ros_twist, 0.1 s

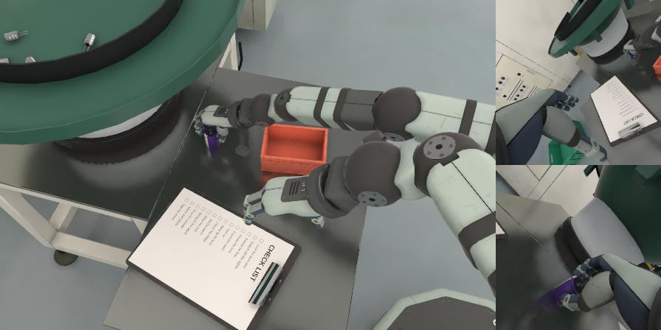R 764 -310 44, 26 -3 -96, 96 -13 27, 35, tips 13 15 104, 18 62 105, 3 63 105, -10 64 102. L 508 -7 332, 0 0 -100, -100 0 0, 81, tips 13 10 103, 18 -89 104, 3 -89 105, -11 -90 102. Camera 459 278 920, 18 -51 -84, -96 -28 -4

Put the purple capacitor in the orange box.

right_twist: {linear: {x: 0.002, y: 0.002, z: -0.012}, angular: {x: 0.00, y: 0.00, z: 0.00}}
right_gripper: {position: 0.027}
right_thumb: {thumb_x: 0.000, thumb_y: -0.030, thumb_z: 0.000}
right_index: {index_x: 0.000, index_y: -0.036, index_z: 0.000}
right_middle: {middle_x: 0.000, middle_y: -0.036, middle_z: 0.000}
right_ring: {ring_x: 0.000, ring_y: 0.013, ring_z: 0.000}
left_twist: {linear: {x: 0.000, y: 0.000, z: 0.000}, angular: {x: 0.00, y: 0.00, z: 0.00}}
left_gripper: {position: 0.081}
left_thumb: {thumb_x: 0.000, thumb_y: 0.000, thumb_z: 0.000}
left_index: {index_x: 0.000, index_y: 0.000, index_z: 0.000}
left_middle: {middle_x: 0.000, middle_y: 0.000, middle_z: 0.000}
left_ring: {ring_x: 0.000, ring_y: 0.000, ring_z: 0.000}
